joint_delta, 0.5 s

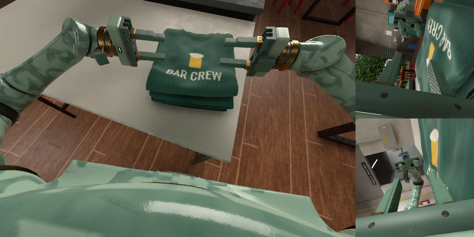R joints 66 53 -51 111 -58 47 13, 529 -84 143, 11 99 -12, 1 -12 -99, 48. L joints 60 56 -44 114 146 -48 40, 519 102 146, 13 -99 -11, 0 11 -99, 47. Torso joints 166. Base. Head 8 66. Camera 209 8 372, 40 6 -91, 14 -99 0

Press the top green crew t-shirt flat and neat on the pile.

R463565515615510435549500 L449565526610486565501500 B500500500
